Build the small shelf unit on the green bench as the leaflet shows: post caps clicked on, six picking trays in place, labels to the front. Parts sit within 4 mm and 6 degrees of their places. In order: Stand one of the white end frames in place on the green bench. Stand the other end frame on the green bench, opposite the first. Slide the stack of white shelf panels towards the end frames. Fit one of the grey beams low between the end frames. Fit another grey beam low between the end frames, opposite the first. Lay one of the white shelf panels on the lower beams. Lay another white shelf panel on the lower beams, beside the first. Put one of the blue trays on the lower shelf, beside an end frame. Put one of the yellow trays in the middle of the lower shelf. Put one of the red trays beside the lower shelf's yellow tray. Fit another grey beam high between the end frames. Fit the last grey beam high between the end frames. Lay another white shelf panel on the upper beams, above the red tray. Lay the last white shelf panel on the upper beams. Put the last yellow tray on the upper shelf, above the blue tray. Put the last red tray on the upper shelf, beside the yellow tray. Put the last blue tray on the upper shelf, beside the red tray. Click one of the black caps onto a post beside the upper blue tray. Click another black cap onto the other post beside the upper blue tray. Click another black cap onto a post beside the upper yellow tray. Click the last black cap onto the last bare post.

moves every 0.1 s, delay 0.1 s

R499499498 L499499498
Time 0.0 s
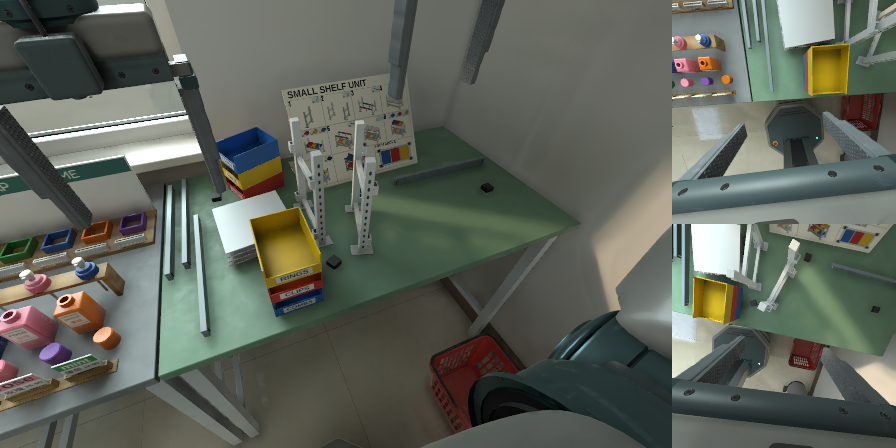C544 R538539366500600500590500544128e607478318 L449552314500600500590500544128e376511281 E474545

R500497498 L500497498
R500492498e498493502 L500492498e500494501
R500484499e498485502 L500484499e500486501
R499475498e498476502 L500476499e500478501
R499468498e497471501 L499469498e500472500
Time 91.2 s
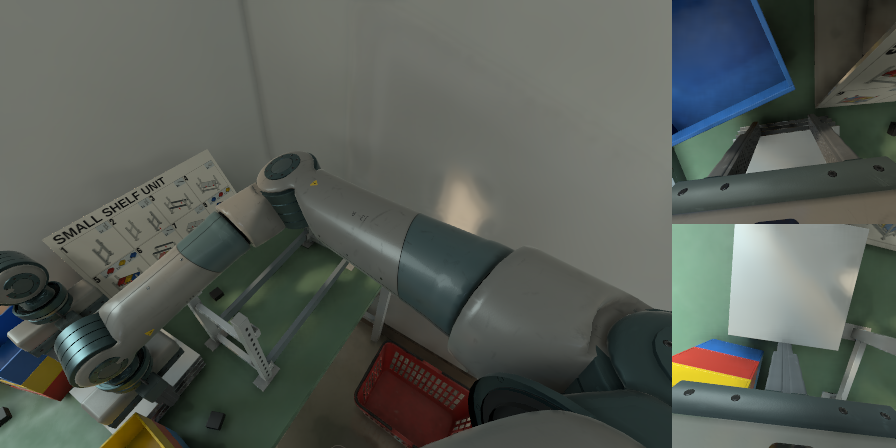C544 R420660291495600503547500588000e485569342 L376660314505600497548500588080e345559243 E474545

R494486504 L508487496
R495481504 L508483496
R495479504 L508482496
R495480504 L509483496
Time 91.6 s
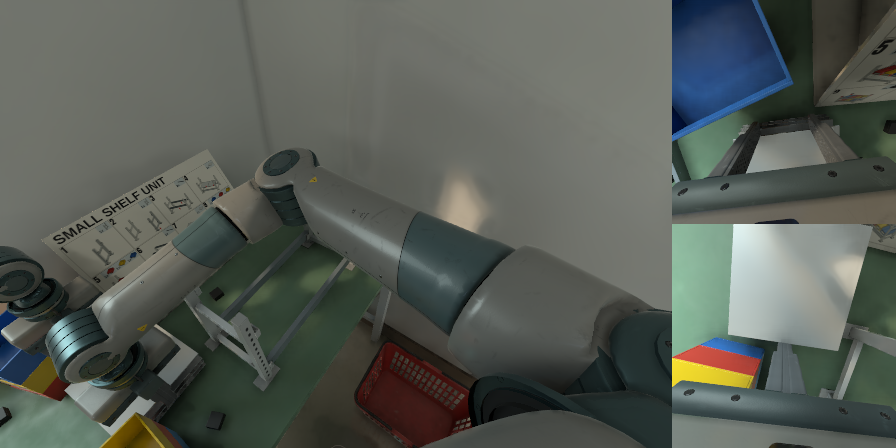C544 R419656291496600502547500588000e485566342 L376655314504600498548500588080e344557242 E474545

R495486504 L509488496
R495491504
hold
hold
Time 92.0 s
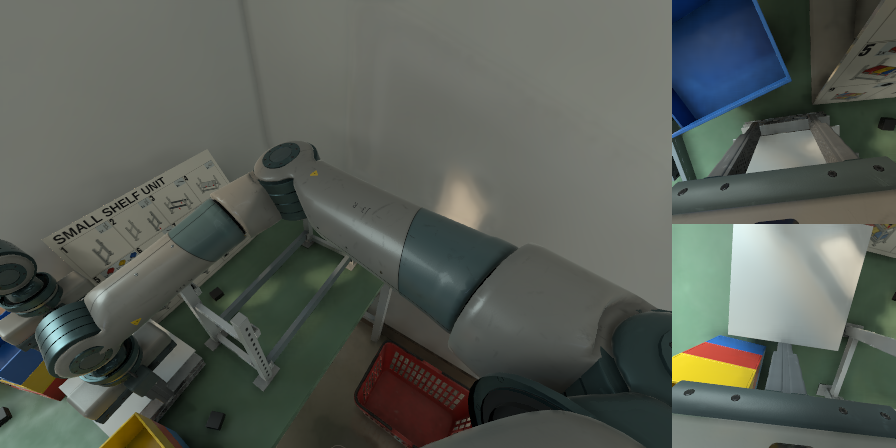C544 R420653291496600502547500588000e485564342 L376652314504600498548500588080e344556241 E474545

hold
R495487504 L508491496
R495477504 L508480496
R495462504 L508465496
R495451504e501481503 L509454495e498478495
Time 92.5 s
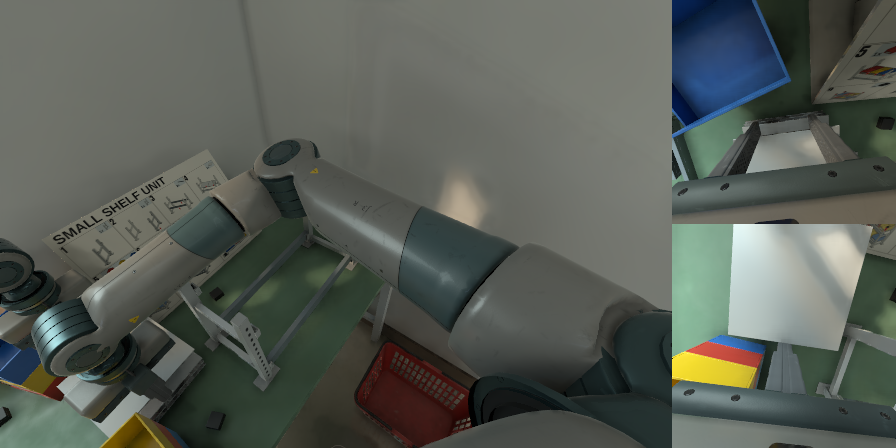C544 R420649291496600502547500588000e485561343 L376649314504600498548500588080e344554240 E474545

R495443504e501463504 L509445496
R495440504 L509442496
R496439505 L510441496
R498439505 L511441497e501474498
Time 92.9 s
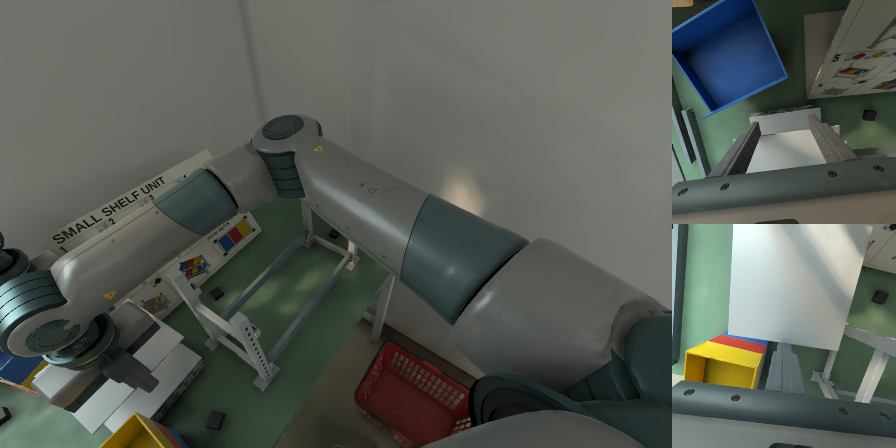C544 R419632291496600502547500588000e486549344 L376632314503600498548500588080e343545238 E474545

R501439508 L515442499e503473503
R505440510 L518443502
R509442512502501503500 L523444505
R512443514 L526445508498501497500
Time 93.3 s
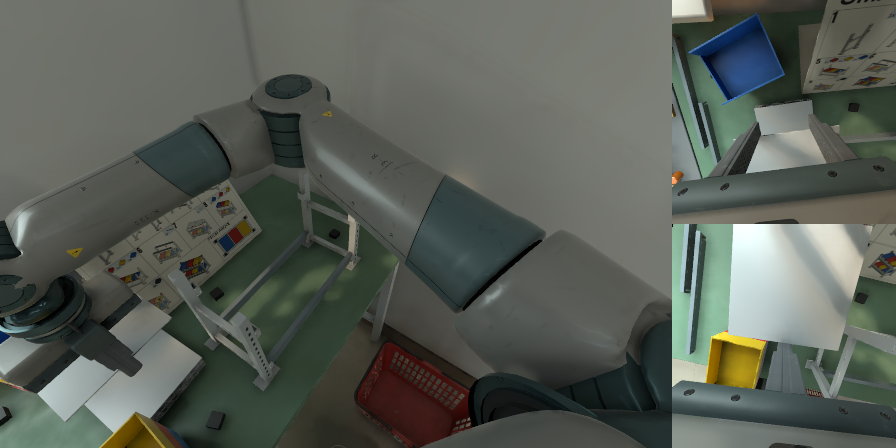C544 R422614293496600502547500588000e489538346 L378614316503600498548500588080e344537239 E474545

R514444516 L528445509
R516444517501501503500 L530447510
R519448519 L533450512e514474523
R523455522 L537457515499501497500
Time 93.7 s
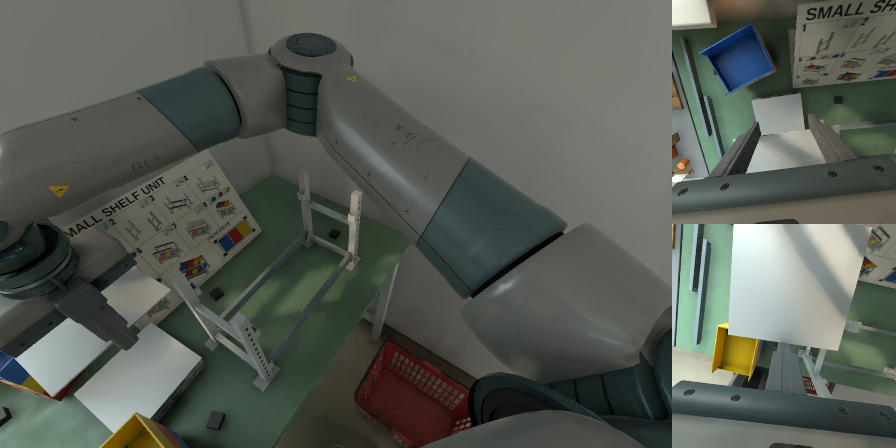C544 R426599296496600503548499588000e495530348 L383599319504600498548500587080e346531243 E474545

R528474524501502502500 L542476518
R532496527 L547498522498502497500
R534515529 L549517523
R535524530 L550526524
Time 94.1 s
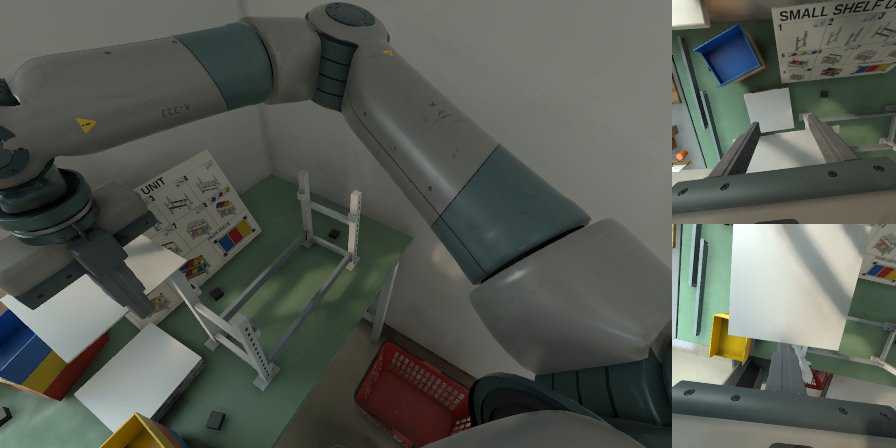C544 R437590303496600502549500587000e508526355 L395590327504600498549500587080e352525256 E474545

R537521531501502502500 L551523524e523507543
R540513532 L555515526499502497500
R542504533 L557506527
R544499533502502503500 L559501528499502497500
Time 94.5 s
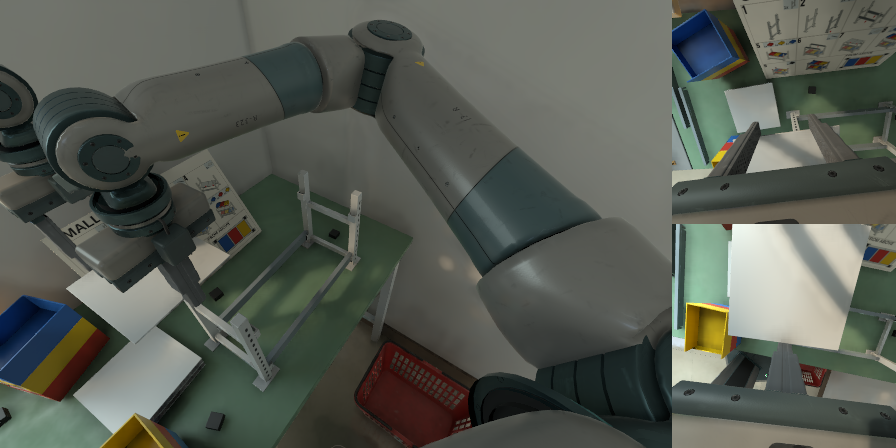C544 R451597312497600502550500587000e523531361 L408597336504600497550500587080e360526268 E474545

R544497534e559502513 L559498528499502497500
R543495534502502502500e561500511 L559498529498502497500
R543496535 L558499529498502497500
R543499535 L558501528499502497500
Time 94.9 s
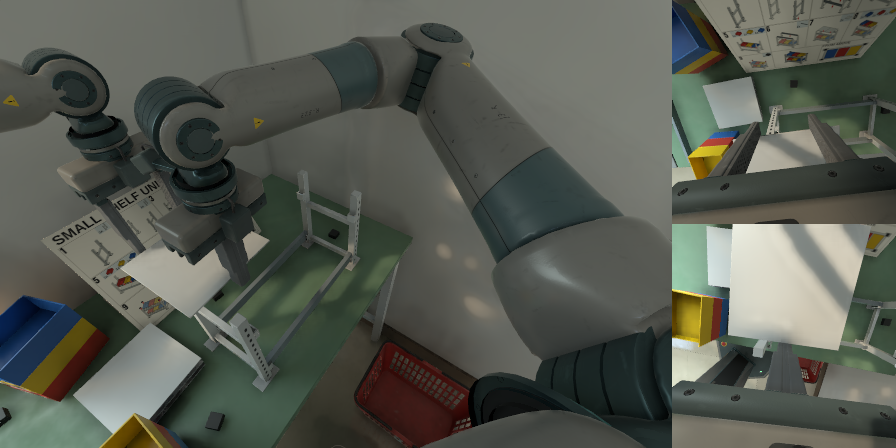C545 R466597321497600502551500586000e542531365 L423597346504600497551501586080e371526282 E474545

R542505533502502502500 L558506527499502497500
R540512530 L555513524e541511536
R529525523 L544526517499502497500e532518529
R517538515 L532539508e519526520
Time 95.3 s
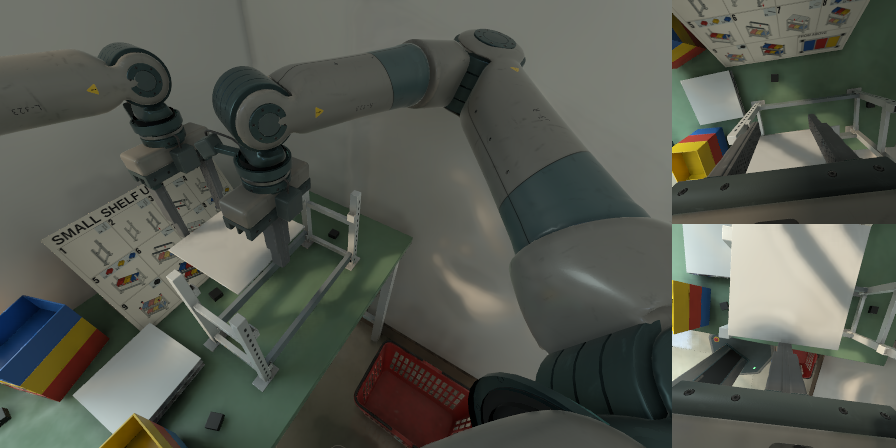C545 R479599330497600502552500585000e556534366 L437599355504600497552501585080e381527291 E474545

R504548507 L519549499e508532513
R496552501 L510554494e501533507
R492553498 L506556491
R491553497 L505556489
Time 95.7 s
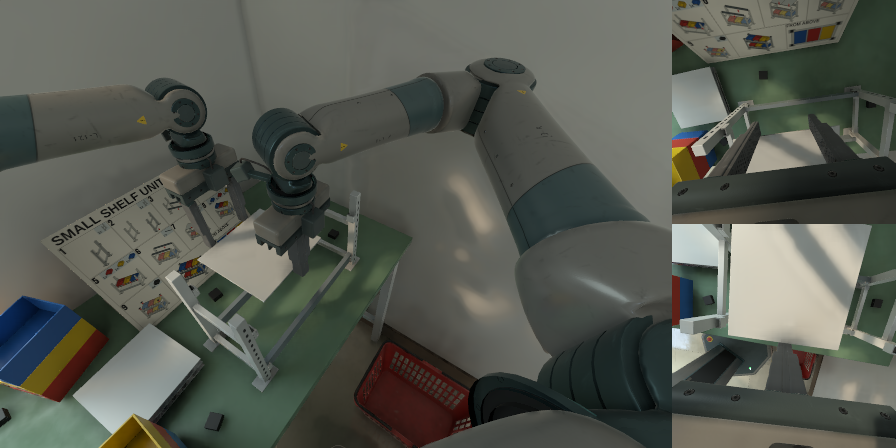C545 R484615333498600502553500585000e562547367 L442615358504600497553500585080e385537296 E474545

R491552497e492536500 L505554489
R491551497e492535499 L505553488
R490548496e492531499 L504550488
R489545495e491532498 L503547487
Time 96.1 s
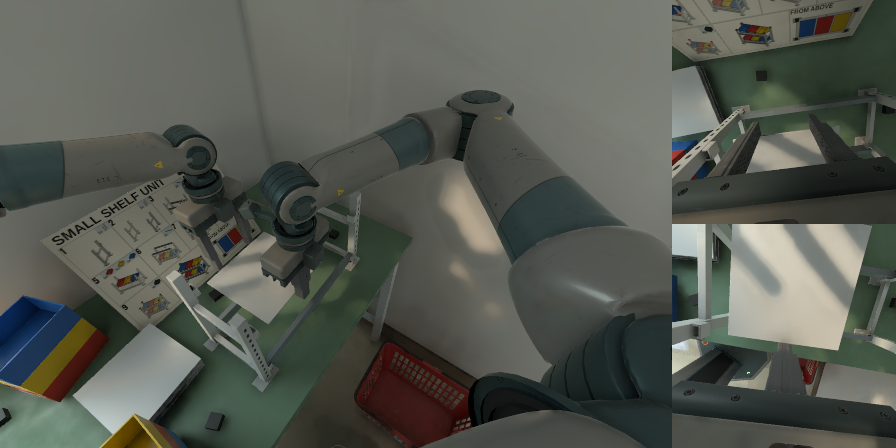C545 R483633331498600502553500585000e559558367 L441633356505600497553500585080e383547296 E474545

R489542495 L502545487
R489540495 L503542487
R489536496 L503538487
R490530496 L504532488
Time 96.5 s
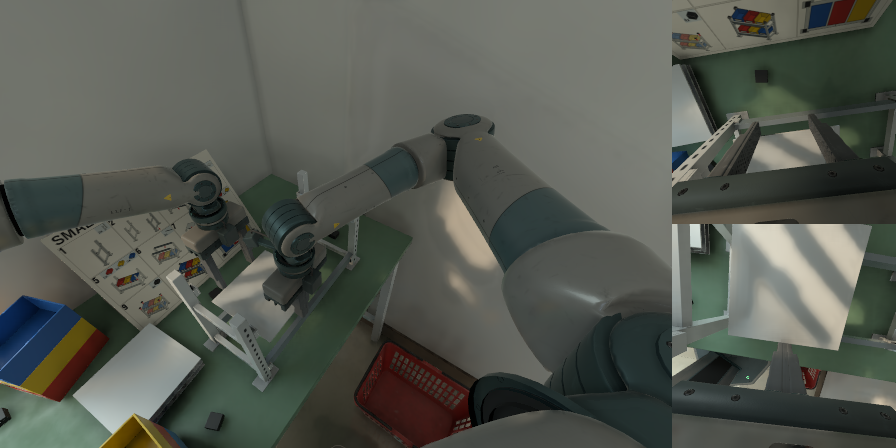C545 R482647328498600502553500585000e557568366 L440647354505600497553500585080e383555295 E474545

R491519499 L505521491
hold
hold
hold
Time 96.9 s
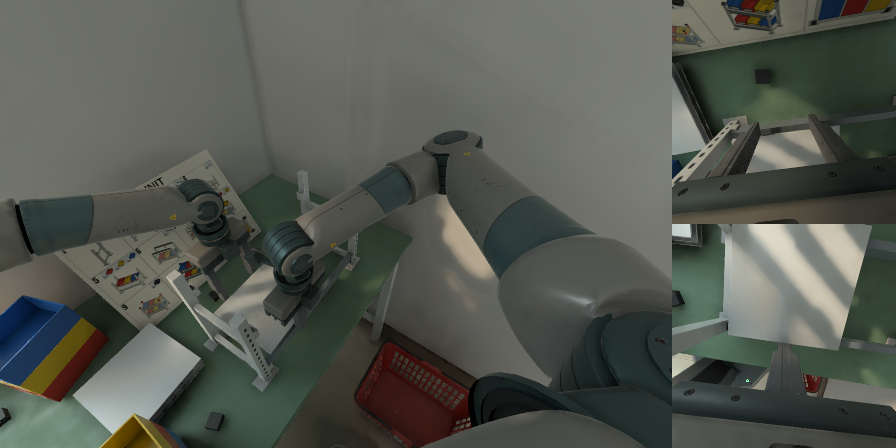C545 R481654327498600502553500585000e555572366 L439654353505600497553500585080e382558295 E474545

hold
R492498501 L506500492
R490499499 L504501490
R489499497501500503500 L502502488
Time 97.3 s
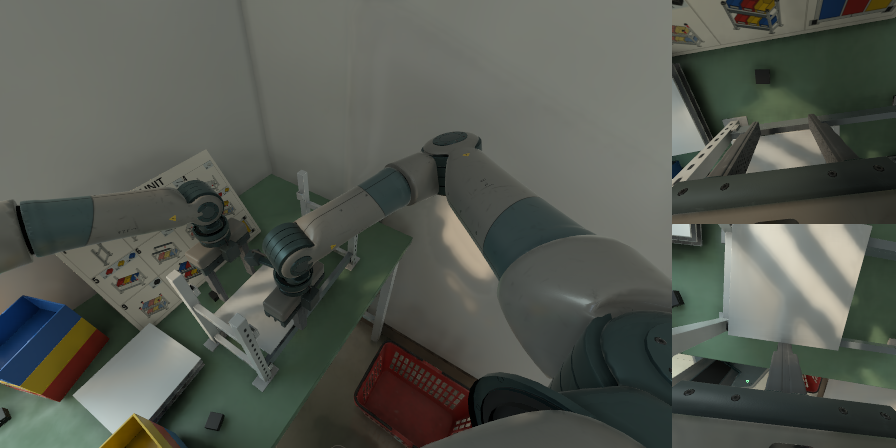C545 R480654326498600502553500585000e555572365 L439654352505600497553500585080e382558294 E474545

R489500496 L502503488498501497500
R490502497 L503505489
R491504499 L505507491
R493505501 L506508493
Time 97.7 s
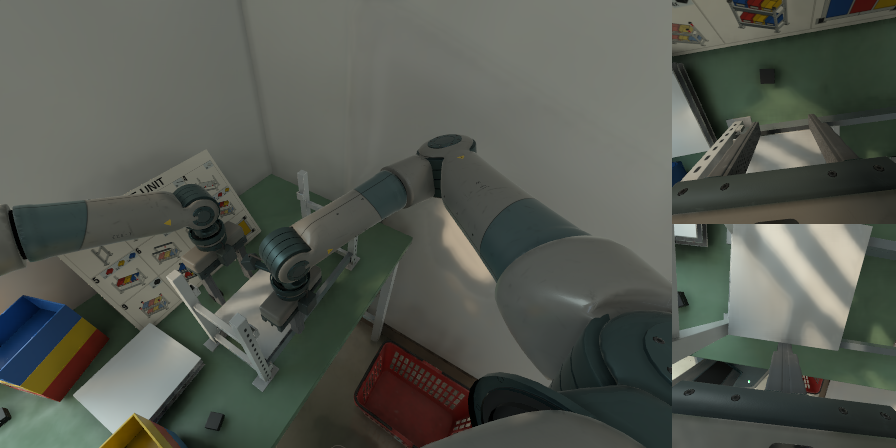C545 R479655325497600502553500585000e553574365 L437656350505600497553500585080e380559293 E474545

R494505503 L507508494
R494503503
hold
hold
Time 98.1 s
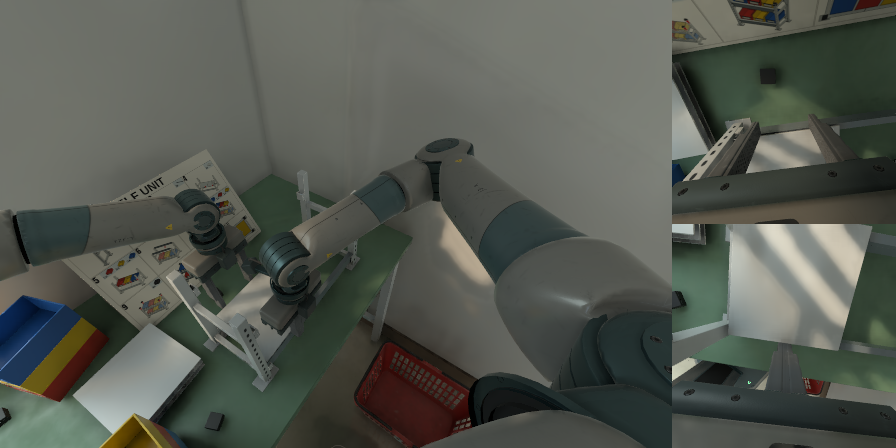C545 R479657324497600501553500585000e553575365 L437658350505600496553500585080e380561293 E474545

hold
R496497502 L506499496
R497497501 L504499497
R499497500 L502499498
R501497499 L500498499
R503495498 L499496500499500499500
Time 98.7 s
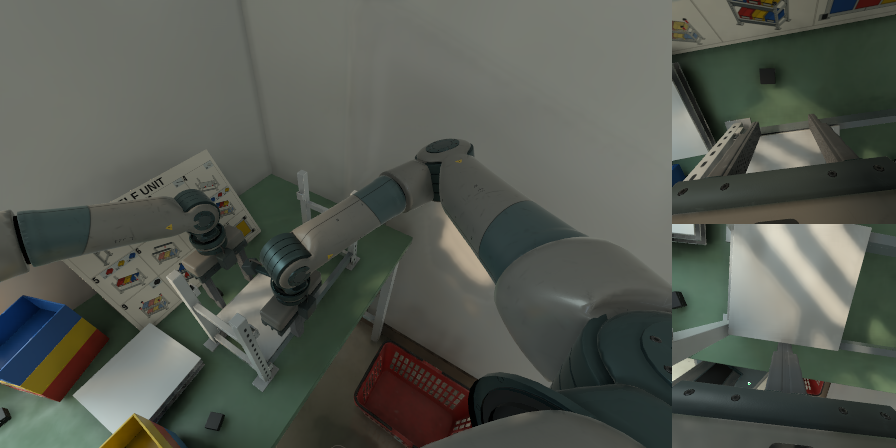C545 R479657324496600502553500585000e553575365 L437658350506600496554500584080e380561293 E474545

R504493497 L497494501
L497494501
R502496498
hold
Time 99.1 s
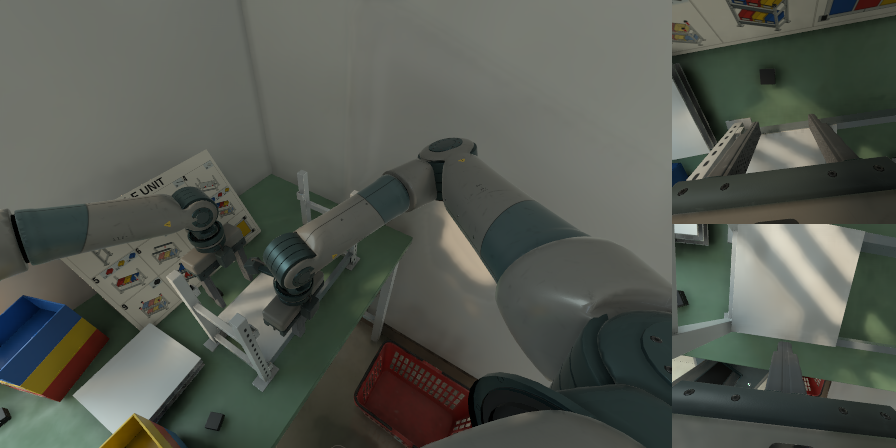C545 R480656324495600503553500585000e554574365 L437657351507600495554500584080e380561293 E474545

hold
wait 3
R499499499 L499499499
R499499498
hold
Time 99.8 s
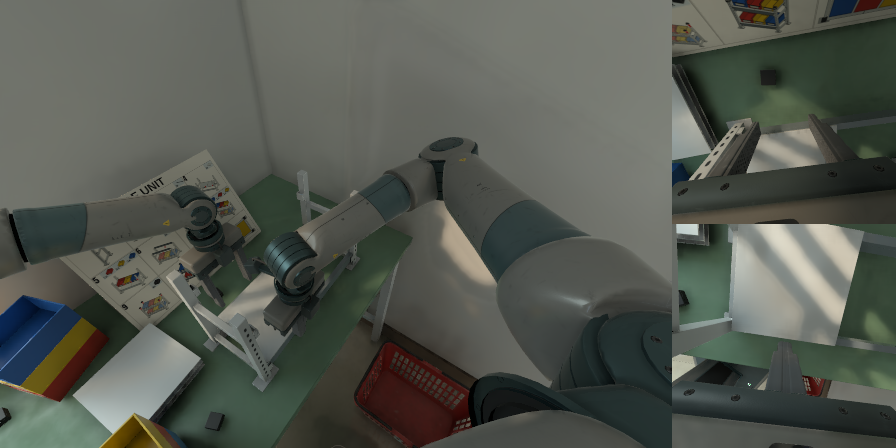C545 R480656324495600503553500585000e554574365 L436657351507600495554501584080e380560293 E474545

L499499499
hold
R500499499
hold
R500498499 L500497498
R500491499 L500489498
R500480499 L500478499
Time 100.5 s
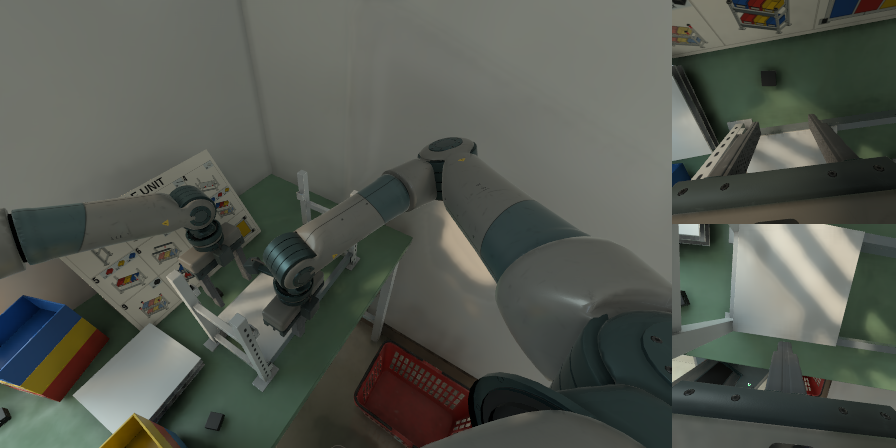C545 R480655324495600503553500585000e554574365 L436656351507600495554501584080e380560292 E474545

R500463499 L500459499e497474500
R500448499e498463506 L501443499
R498437499 L501431499
R494432498 L500425499
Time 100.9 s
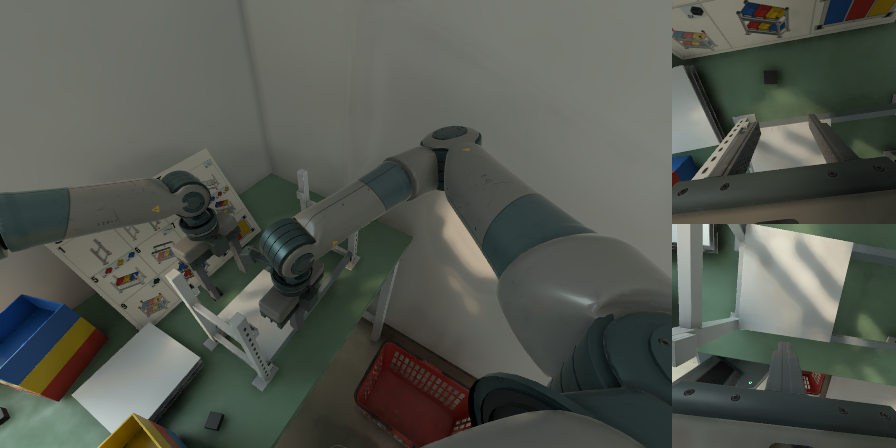C545 R479643324495600503553500585000e554563367 L436643351507600495554500584080e378548292 E474545

R484435496499500498500 L499425498
R472440495498500497500 L495426498
R459447495498499496500 L481436496
R449455493498499496500 L464449495500499500500
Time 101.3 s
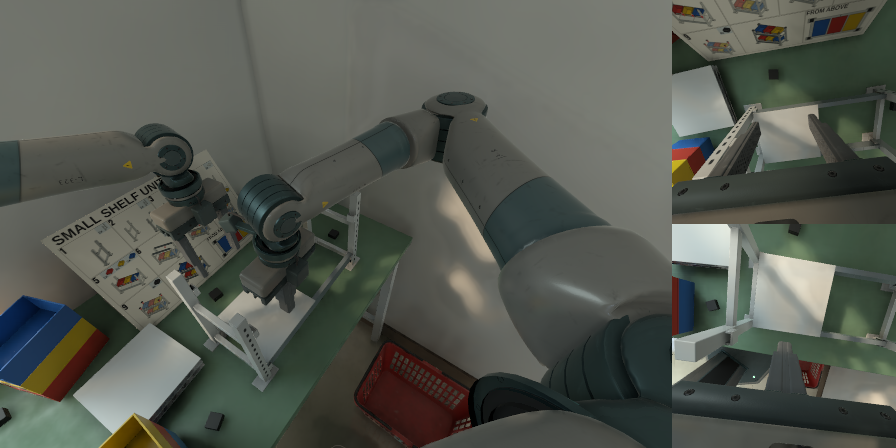C545 R474623323496600502553500585000e545551367 L435620351507600496554500584080e376536289 E474545

R442466489498498495500 L446471492
R438477484497498495500 L435489490500498500500
R439495478497498495500e430497482 L430507485500498500500
R441509473497499496500e432506479 L431518481500498500500
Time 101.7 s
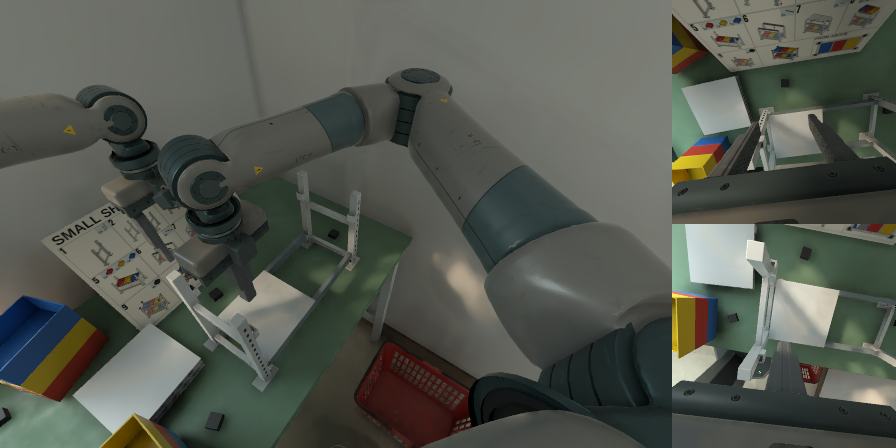C544 R456613320502600499551500586000e524545364 L419610349507600496552500585080e366534279 E474545

R445520467498499496500e434513476 L436526475500498501500
R449525461498499496500 L441531471500498501500
R454524455498498496500 L445534465500498501500
R457522451497498496500 L447533460e471518456
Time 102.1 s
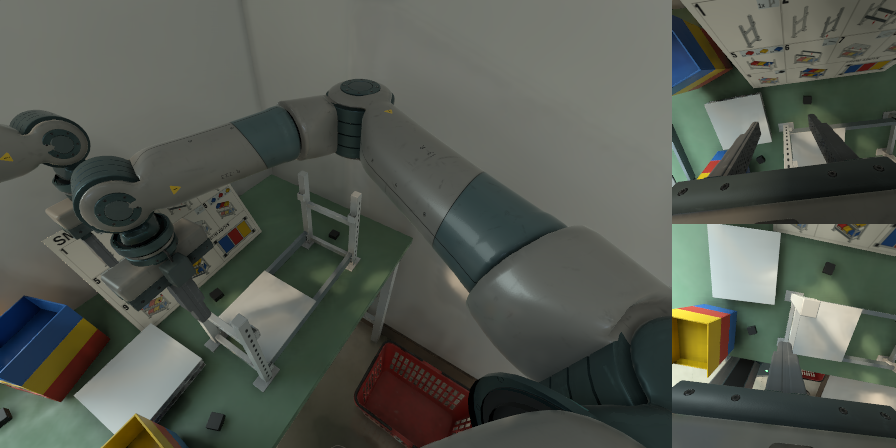C544 R438619310508600496550499587000e502549355 L398619341507600496551500586080e356540266 E474545

R461523448497498496500 L451530453501498501500e471515450
R466528449497499496500 L455529449e473515448
R475540459 L460532448500498501500e476515448
R483551472 L466538452500498500500
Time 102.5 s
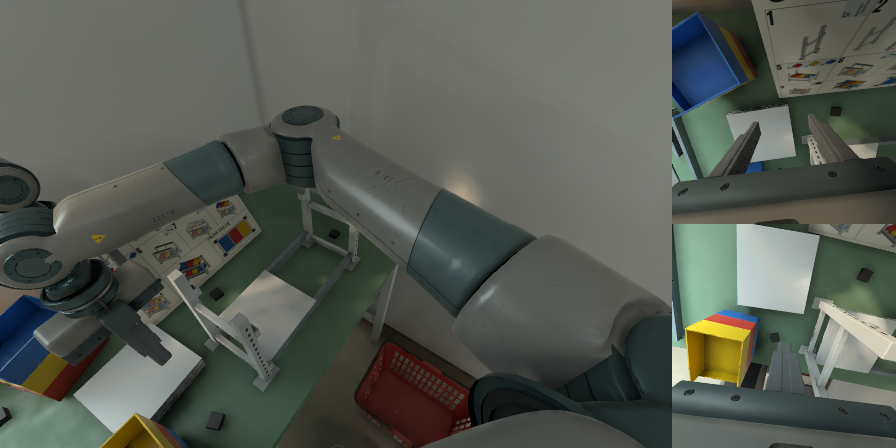C544 R425627294514599493548499587000e486556344 L382629327506600497549499587080e347545249 E474545

R492561486 L476550464
R497562494 L486557478
R500553498500499501500 L494554489
R501540499 L498542495
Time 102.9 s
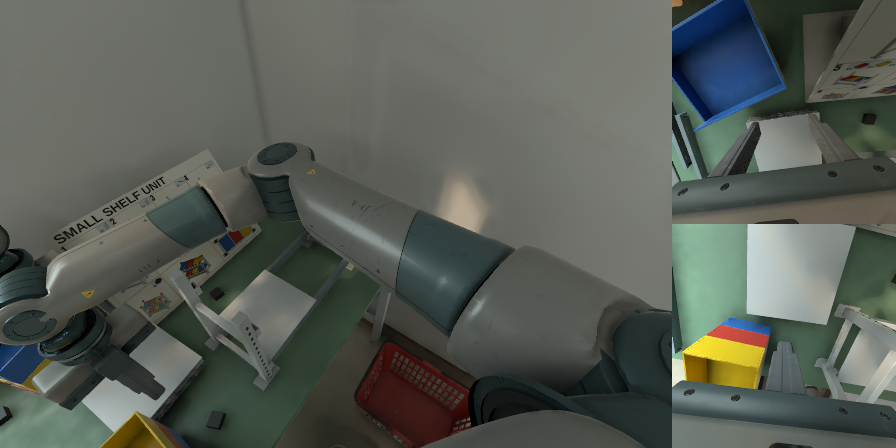C544 R422643289515599492548499588000e483565340 L374643316507600497548499588080e344550242 E474545

R502523499 L500525498
R502511499
L501503499
hold
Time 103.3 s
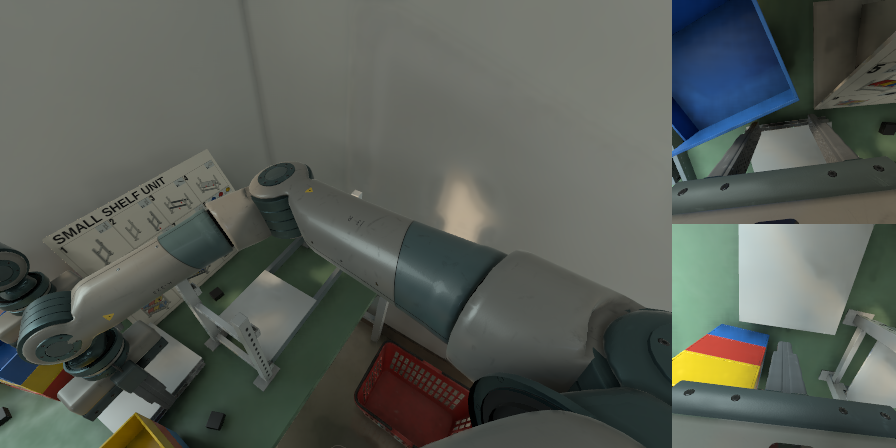C544 R422654289514599493548500588000e483571339 L373654315507600497548500588080e344556242 E474545

R501499500
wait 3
R502498500 L502498500
hold
hold
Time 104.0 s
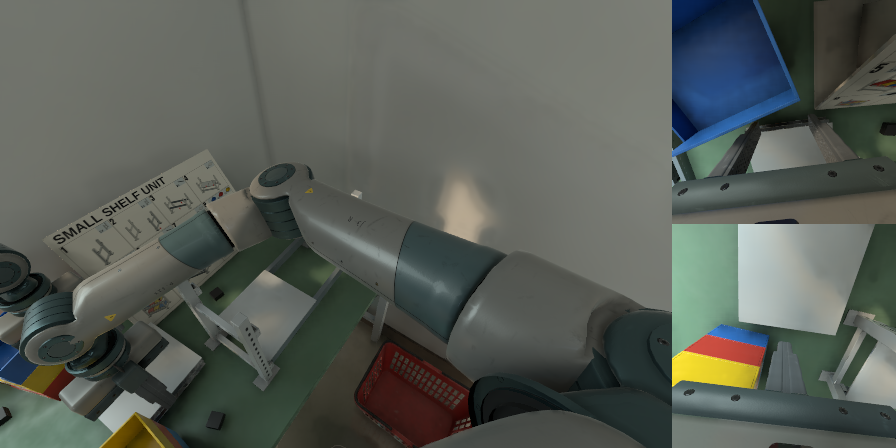C544 R422654289514599493548500588000e483571339 L373654315507600497548499588080e344556242 E474545

R502499500 L502499500
hold
hold
R501506501 L503505499
R500512501 L504511499
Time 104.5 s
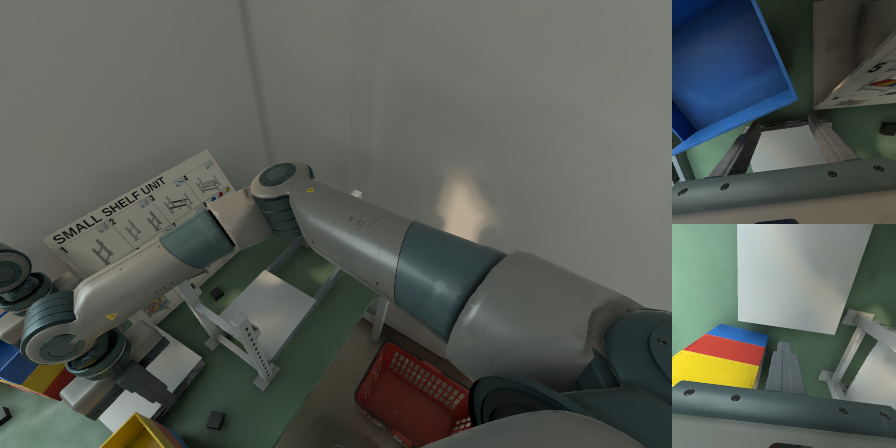C544 R422654289514599493548500588000e483572339 L374655315507600497548499588080e344556242 E474545

R499518502 L505517499500500501500
R499520502 L505519500
R499520502 L504519499
R499517501 L504516498e503506507
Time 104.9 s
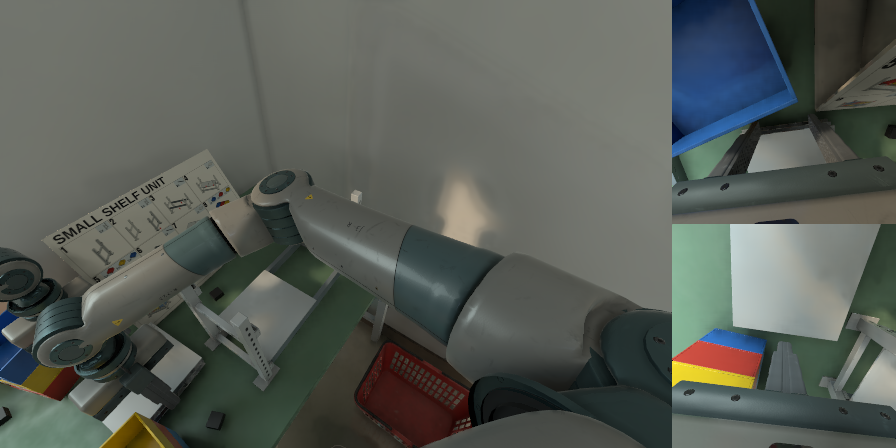C544 R421660290514599493548500588000e483575338 L375661315506600497548500588080e345559243 E474545

R498511501 L505510497e502505504
R496505502 L507505497e502502505
R495501503 L508501496
R494499503 L508499495
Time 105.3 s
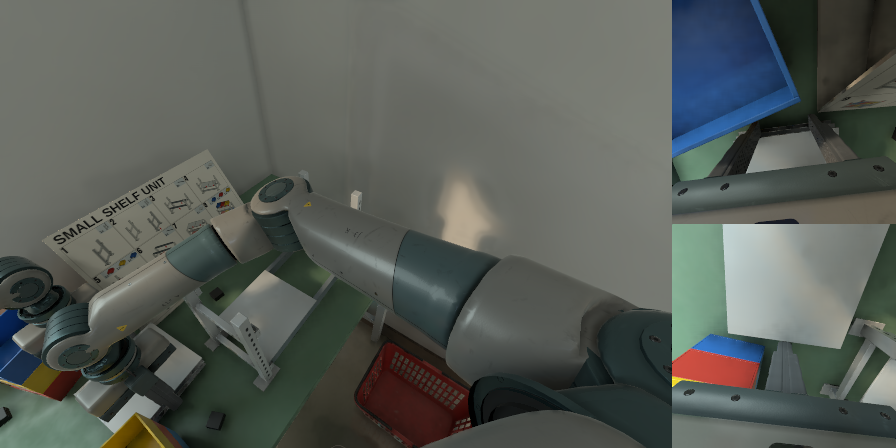C544 R420664291514599493548500588000e482577337 L376664314506600497548500588080e345560244 E474545

R495496503 L507495496
R494492503 L508492496
R495486504501501501500 L509487496
R495481503 L509483496
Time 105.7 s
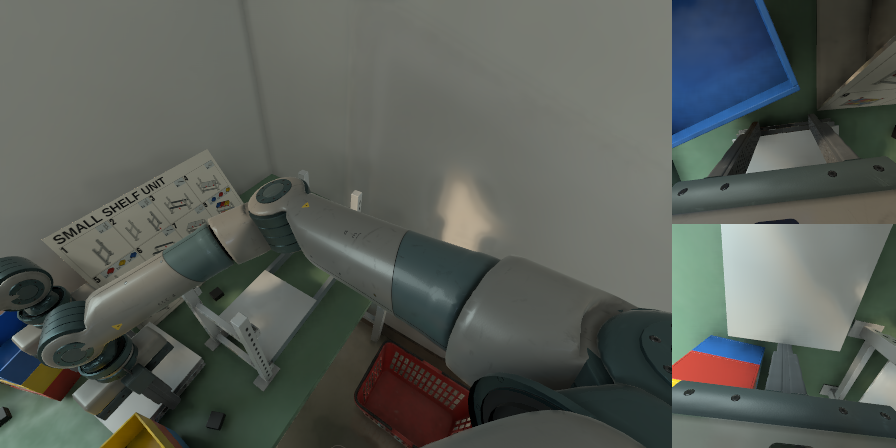C544 R420662290516598492548500588000e482576336 L376662314504600498548500588080e345559243 E474545

R495479504 L509482496
R495481504 L509483495
R495486504 L509488495
hold
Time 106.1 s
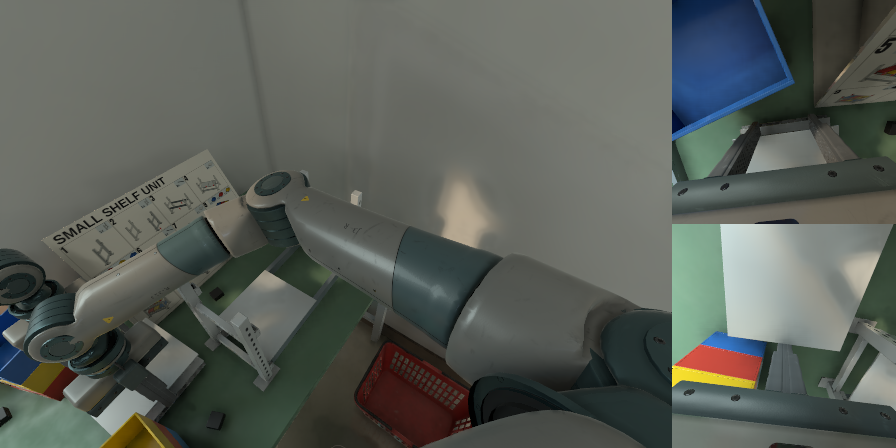C544 R420657290516598492548499588000e481573337 L376657314503600499548500588080e344557242 E474545

hold
R495496504
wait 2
R495487504 L508490495
R495477504 L508479495
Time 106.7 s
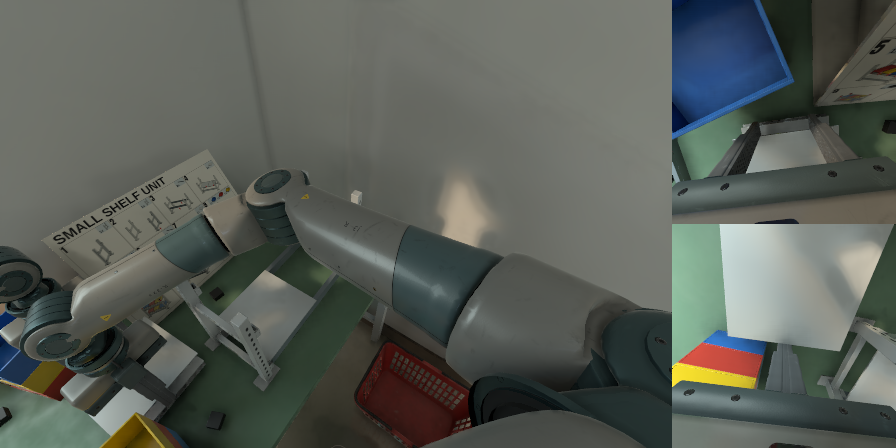C544 R420657290517598492548499588000e481573337 L376656314503600498548500588080e344556242 E474545

R495461504 L508463496
R495450504 L509452495
R495442504e499478504 L509444496e499474495
R495438504e501464506 L509441495
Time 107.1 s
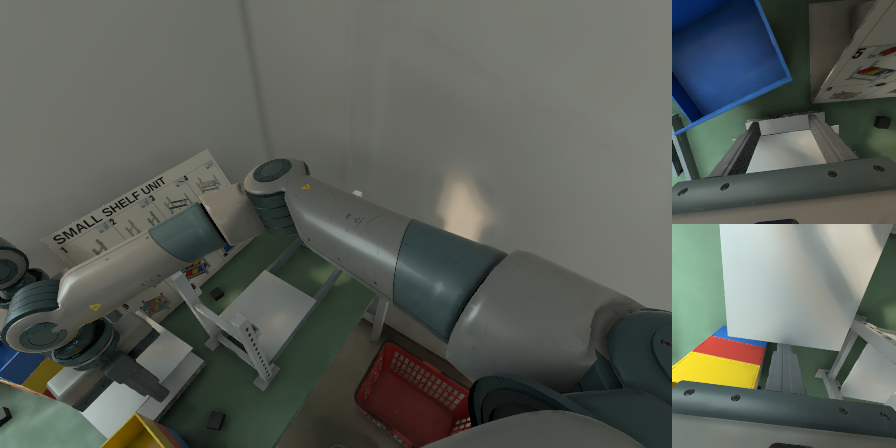C544 R420645290516598492548499588000e481566339 L376645314503600499548500588080e343550240 E474545

R496437504e500459505 L510440496
R498437505 L511440496498500497500
R502438505 L515441497
R506438507 L520441499
